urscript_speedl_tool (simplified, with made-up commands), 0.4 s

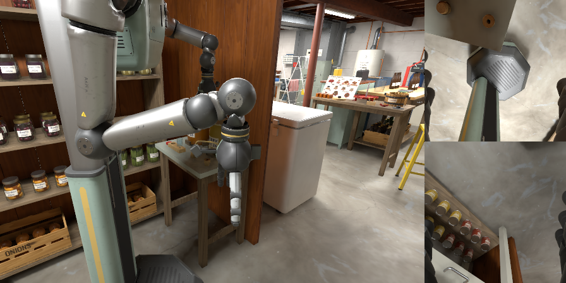R 50 312 465, 0 100 0, -2 0 100, 126, tips 0 -75 145, 23 74 147, 0 74 147, -23 74 147. L -22 254 1159, 0 100 1, 75 0 -66, 126, tips 0 76 145, 23 -74 147, 0 -74 147, -23 -74 147. Base. Camera 586, 0 35 94, 100 -1 0

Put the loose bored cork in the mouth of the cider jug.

right: speedl(in_tool([0.000, 0.000, 0.000, 0.00, 0.00, 0.00]), a=5)
right: rq_move(0)
right: set_thumb([0.000, 0.000, 0.000])
right: set_index([0.000, 0.000, 0.000])
right: set_middle([0.000, 0.000, 0.000])
right: set_ring([0.000, 0.000, 0.000])
left: speedl(in_tool([0.000, 0.000, 0.000, 0.00, 0.00, 0.00]), a=5)
left: rq_move(0)
left: set_thumb([0.000, 0.000, 0.000])
left: set_index([0.000, 0.000, 0.000])
left: set_middle([0.000, 0.000, 0.000])
left: set_ring([0.000, 0.000, 0.000])
set_base([-0.077, 0.107, -0.298])
